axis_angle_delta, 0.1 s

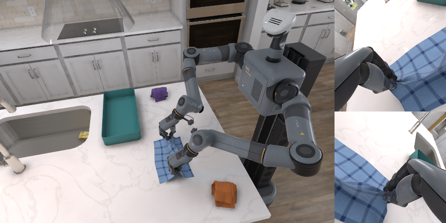R 598 68 67, 1 -1 -100, 100 0 1, 0, tips 16 35 124, 24 49 125, 6 51 125, -13 47 121. L 598 264 62, -1 1 -100, -100 0 1, 0, tips 15 -36 125, 24 -50 125, 6 -50 126, -13 -48 121. Base. Camera 714 810 899, -12 -74 -66, -98 20 -5

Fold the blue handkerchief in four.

right position: 0.1 0.0 0.2; rotation: -0.05 -1.00 0.02 0.5; thumb: 0.5 3.6 -1.8; index: -0.2 -2.1 -1.0; middle: 0.0 -1.1 -0.6; ring: -0.1 0.0 0.0
left position: 0.1 0.1 0.2; rotation: 0.10 -0.99 0.00 0.8; thumb: 0.7 -3.9 -1.9; index: -0.2 2.0 -1.0; middle: 0.0 1.3 -0.7; ring: 0.0 0.0 0.0
base: 0.0 0.0 0.0
